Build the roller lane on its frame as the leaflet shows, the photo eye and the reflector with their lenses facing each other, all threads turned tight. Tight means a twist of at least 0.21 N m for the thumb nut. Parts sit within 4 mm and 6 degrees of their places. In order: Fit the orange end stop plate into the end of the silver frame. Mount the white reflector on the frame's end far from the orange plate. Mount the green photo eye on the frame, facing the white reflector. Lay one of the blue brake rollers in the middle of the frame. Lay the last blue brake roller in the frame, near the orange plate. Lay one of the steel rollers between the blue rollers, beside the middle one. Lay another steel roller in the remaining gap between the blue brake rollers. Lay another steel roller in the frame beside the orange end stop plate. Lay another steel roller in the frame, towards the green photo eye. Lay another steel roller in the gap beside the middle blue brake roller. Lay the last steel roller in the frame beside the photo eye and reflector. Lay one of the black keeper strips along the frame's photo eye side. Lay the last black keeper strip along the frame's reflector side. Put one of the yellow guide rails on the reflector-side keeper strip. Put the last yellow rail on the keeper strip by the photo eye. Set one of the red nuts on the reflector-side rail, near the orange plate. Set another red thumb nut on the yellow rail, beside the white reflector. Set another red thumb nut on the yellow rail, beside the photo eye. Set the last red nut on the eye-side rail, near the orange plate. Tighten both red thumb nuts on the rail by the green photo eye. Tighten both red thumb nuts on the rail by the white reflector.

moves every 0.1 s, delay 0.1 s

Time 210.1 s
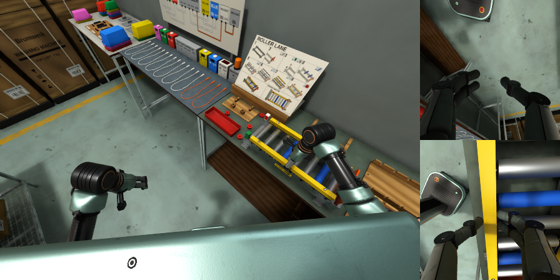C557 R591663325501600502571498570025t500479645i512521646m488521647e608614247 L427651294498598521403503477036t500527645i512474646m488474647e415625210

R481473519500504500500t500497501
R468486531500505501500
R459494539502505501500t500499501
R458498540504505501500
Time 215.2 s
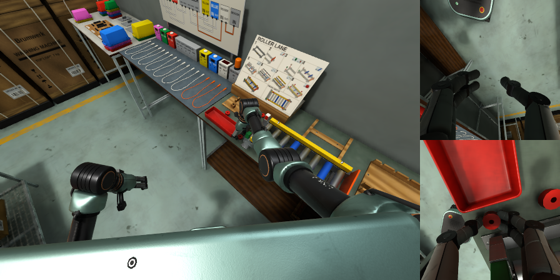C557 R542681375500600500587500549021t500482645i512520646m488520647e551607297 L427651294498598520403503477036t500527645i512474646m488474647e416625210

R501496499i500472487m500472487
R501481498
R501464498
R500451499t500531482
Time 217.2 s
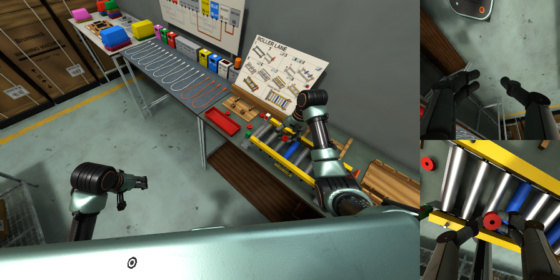C557 R591652352500600500594500465020t500483644i512520646m488520646e591614276 L427651294498598520403503477036t500527645i512474646m488474647e415625210

R537499481500519500500
R537499481500519500500
R538498481500519500500
R537498481500518500500
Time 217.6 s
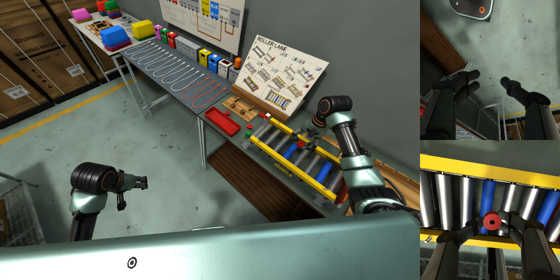C557 R607652344500600500580500440019t500483644i512520646m488520646e607608267 L427651294498598520403503477036t500527645i512474646m488474647e415625210

R538499481500519500500
R538499481500519500500
R538499481500519500500
R537499481500519500500
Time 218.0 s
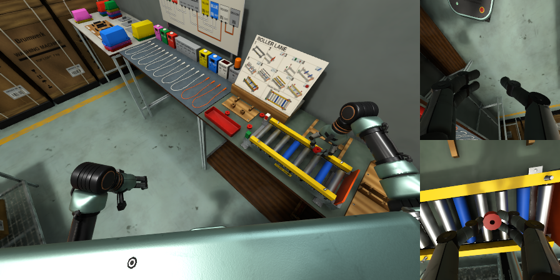C557 R623652337500600500561500420019t500483644i512520646m488520646e621598258 L427651294498598520403503477036t500527645i512474646m488474647e415625210

R537498481500519500500
R536498482500518499500
R532498483500516499500
R526499486500514500500t500531484i500471487m500471487
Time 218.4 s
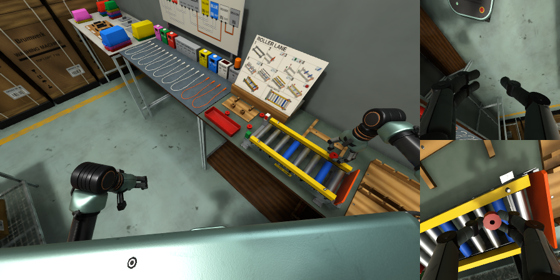C557 R639652330500600500537500407019t500483644i512520646m488520646e630584252 L427651294498598521403503477036t500527645i512474646m488474647e415625210

R521499489500511500500
R513502492
R507504495
R501504497
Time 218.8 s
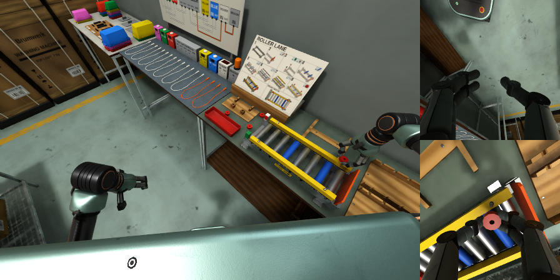C557 R647653326500600500525500403020t500483645i512519646m488519646e634576250 L427651295498598520403503477036t500527645i512474646m488474647e415625210

hold
hold
R499498499
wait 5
R504499500
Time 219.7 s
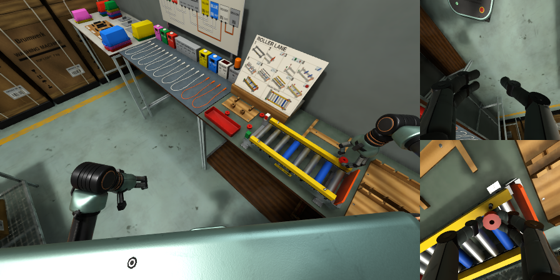C557 R647654326500600499525499403020t500483645i512519646m488519646e634577250 L427651294498598520403503477036t500527645i512474646m488474647e415625210

R509500501
R510501502
R507502502
R503502501
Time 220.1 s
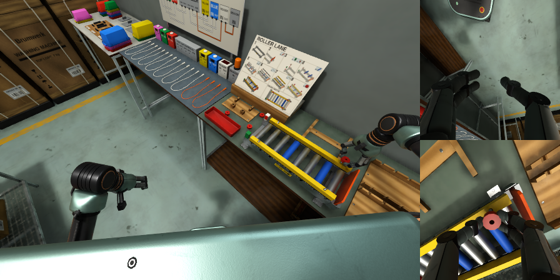C557 R651654327500600499525500403020t500483645i512519646m488519646e632580251 L427651295498598520403503477036t500527645i512474646m488474647e415625210

R500502499
R499502498
R499502499
R499502499
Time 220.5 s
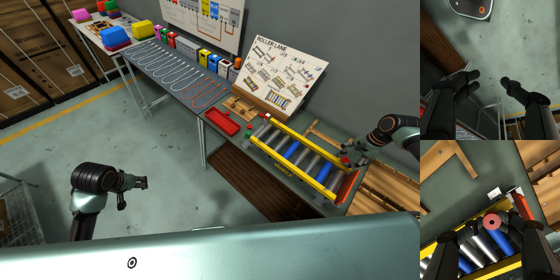C557 R651656327500600499525499403020t500483645i512519646m488519646e631582252 L427651294498598520403503477036t500527645i512474646m488474647e415625210

R499503499
R499503499
R499502499
hold
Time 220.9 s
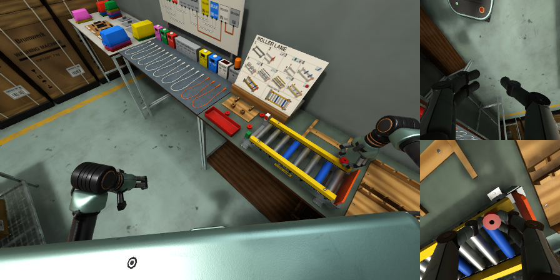C557 R651658327500600499525499403020t500482645i512519646m488519646e630584252 L427651294498598520403503477036t500527645i512474646m488474647e415625210

hold
Rt500517493i500485495m500485495
R499498499t500501500i500500501m500500501
Rt500499500i500501500m500502500
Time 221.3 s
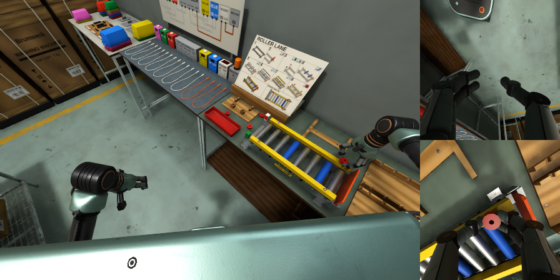C557 R652658327500600499525499403020t500482645i512519646m488519647e630584252 L427651295498598520403503477036t500527645i512474646m488474647e415625210

Rt500498500i500503500m500503500
Rt500497499i500503499m500503499
R499497499t500492499i500507499m500506499
R497489499i500507500m500507500
R493481499t500495500m500504500
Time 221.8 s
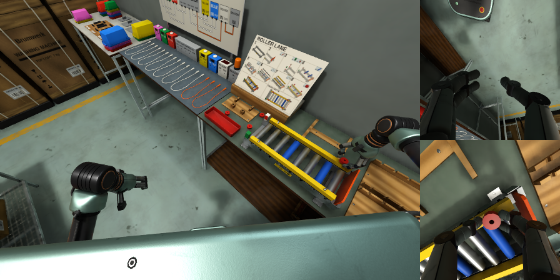C557 R651658327500600499525499403029t500477645i512524646m488524646e630584252 L427651294498598520403503477036t500527645i512474646m488474647e415625210

R481484501500496500500i500501500
R469493504501492500500i500499500
R463498505501490500500m500499500
R464499505500491501500
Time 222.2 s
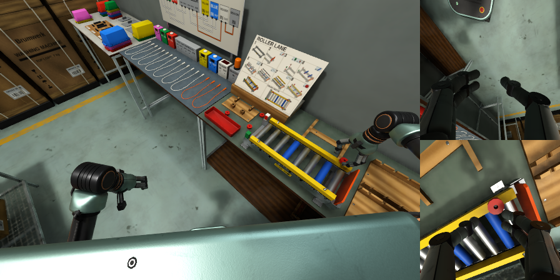C557 R644653328500600500531500405038t500472645i512528646m488528647e632579251 L426651294498598521403503477036t500527645i512474646m488474647e415625210

R477499503500494501500
hold
R499499498500500500500
hold
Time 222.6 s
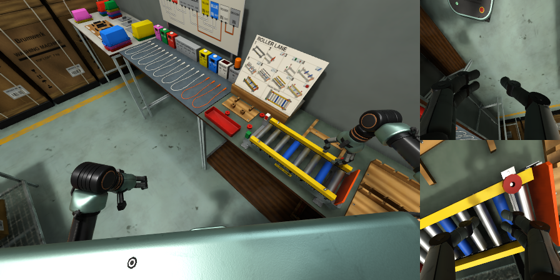C557 R635653330500600500540500408038t500472645i512527646m488527646e631583251 L427651294498598520403503477036t500527645i512474646m488474647e416625210

hold
R499498499
hold
R498498499
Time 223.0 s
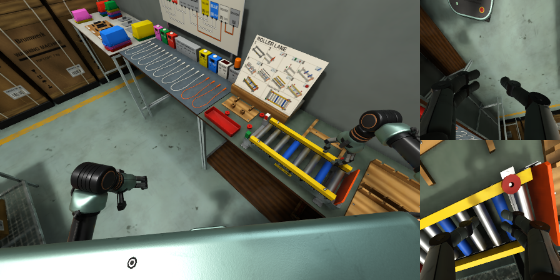C557 R635653330500600500539500408038t500472645i512527646m488527646e631583251 L427651294498598520403503477036t500527645i512474646m488474647e415625210

R497498499
hold
R499499499
hold
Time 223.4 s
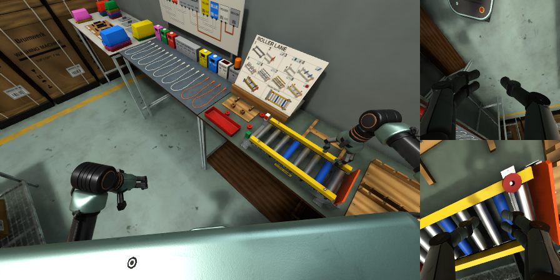C557 R634653330500600500539500408038t500472645i512527646m488527646e631583251 L427651294498598520403503477036t500527645i512474646m488474647e415625210

hold
B504500502
B514499508
B528497517
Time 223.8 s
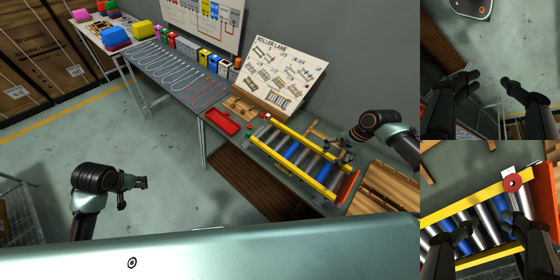C556 R634653330500600500539500408038t500472645i512527646m488527646e631583251 L426651295498598521403503477036t500527645i512474646m488474647e415625211

B542496525
B552495530
B558495533
B557495532
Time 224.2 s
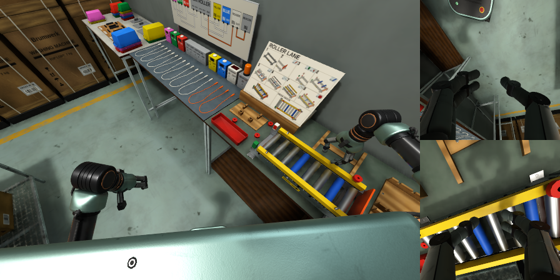C556 R634652331500600501539501408038t500472645i512527646m488527646e630584254 L426651296498598521403503477036t500527645i512474646m488474647e415625213

B553496531
B543497526
B531498519
B516498510
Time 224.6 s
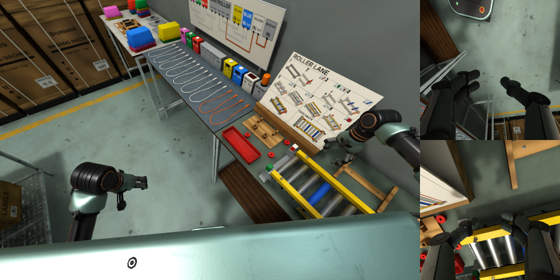C557 R634653329500600500539500408038t500472645i512527646m488527646e631583248 L426651293498598520403503477036t500527645i512474646m488474647e415624207

hold
hold
hold
hold
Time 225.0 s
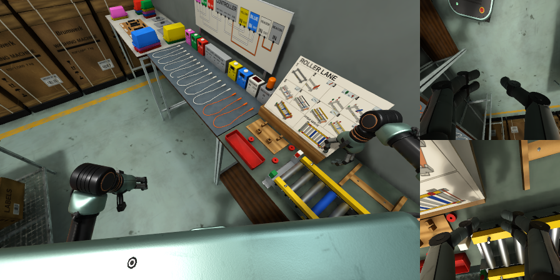C557 R634653329500600500539500408038t500472645i512527646m488527646e631582250 L427651293498598521403503477036t500527645i512474646m488474647e415624209

hold
hold
hold
hold
